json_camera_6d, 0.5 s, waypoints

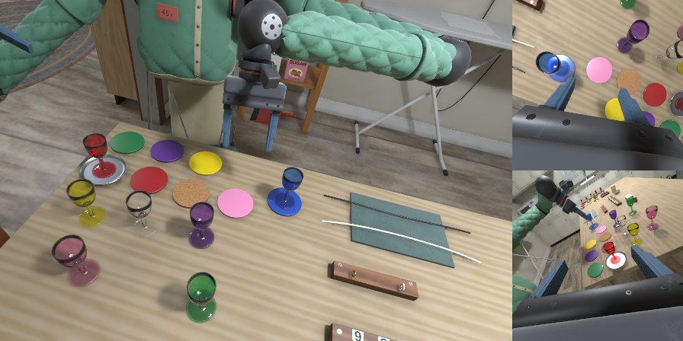R -466 -193 532, 88 46 14, -34 79 -50, 110. L -17 -56 581, -14 92 37, -99 -11 -8, 75. Camera 519, 14 -69 -71
{"right": {"position": [-0.466, -0.193, 0.532], "rotation": [0.342, -0.395, -0.852, -0.340, 0.794, -0.504], "gripper": 0.110}, "left": {"position": [-0.017, -0.056, 0.581], "rotation": [0.033, 0.373, -0.927, -0.990, -0.114, -0.081], "gripper": 0.075}}

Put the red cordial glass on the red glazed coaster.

{"right": {"position": [-0.467, -0.194, 0.532], "rotation": [0.342, -0.397, -0.852, -0.340, 0.792, -0.506], "gripper": 0.110}, "left": {"position": [-0.214, -0.092, 0.574], "rotation": [-0.264, 0.302, -0.916, -0.926, -0.345, 0.153], "gripper": 0.075}}
